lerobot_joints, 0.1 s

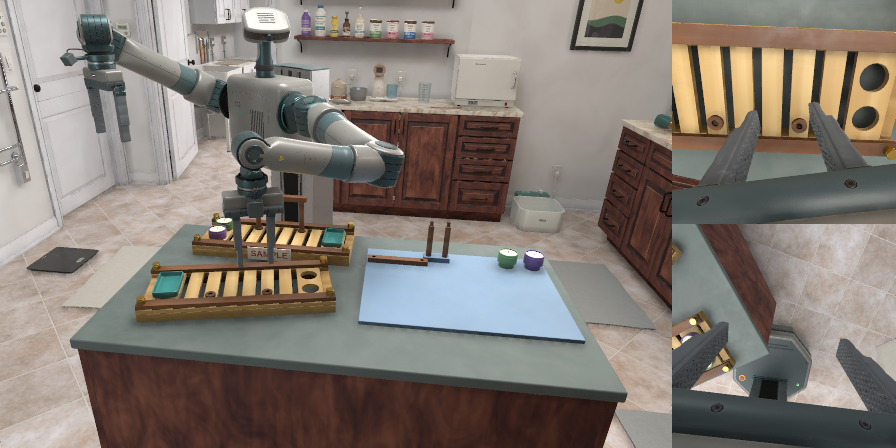R joints 119 12 -95 80 -62 96 -112, 603 2 318, 0 0 -100, 0 -100 0, 128. L joints 74 70 -62 98 86 -103 -95, 555 518 102, 0 0 -100, -85 52 0, 58. Torso joints 660. Base. Camera 1192 1304 636, -70 -59 -40, -66 75 2
{"right_j1.pos": 118.9, "right_j2.pos": 12.2, "right_j3.pos": -95.3, "right_j4.pos": 79.6, "right_j5.pos": -62.4, "right_j6.pos": 96.0, "right_j7.pos": -112.3, "right_grip.pos": 100, "left_j1.pos": 73.8, "left_j2.pos": 70.1, "left_j3.pos": -62.4, "left_j4.pos": 98.2, "left_j5.pos": 86.0, "left_j6.pos": -102.6, "left_j7.pos": -95.2, "left_grip.pos": 46, "t1.pos": 659.6, "forward.pos": 0.0, "left.pos": 0.0, "turn_left.pos": 0.0}

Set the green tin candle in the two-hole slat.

{"right_j1.pos": 118.9, "right_j2.pos": 12.2, "right_j3.pos": -95.3, "right_j4.pos": 79.6, "right_j5.pos": -62.5, "right_j6.pos": 96.1, "right_j7.pos": -112.4, "right_grip.pos": 100, "left_j1.pos": 71.7, "left_j2.pos": 80.1, "left_j3.pos": -62.0, "left_j4.pos": 102.3, "left_j5.pos": 88.9, "left_j6.pos": -100.1, "left_j7.pos": -95.5, "left_grip.pos": 46, "t1.pos": 659.5, "forward.pos": 0.0, "left.pos": 0.0, "turn_left.pos": 0.0}
